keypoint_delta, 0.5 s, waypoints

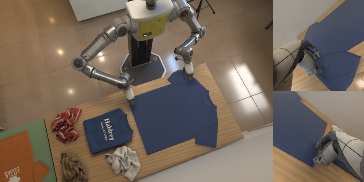R -36 1585 487, 0 100 0, 33 0 -94, 35, tips 14 25 134, 25 77 136, 6 77 135, -11 77 131. L 422 1582 697, 0 100 0, -33 0 94, 35, tips 14 -25 134, 25 -77 135, 6 -77 135, -11 -77 131. Base. Camera 2459, 0 94 33, 100 0 0

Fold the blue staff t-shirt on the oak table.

R496540499500500501501501502t500500500i500499500m500500500 L477544523499500494497500503t500500500i500499500m500500500 B500501500
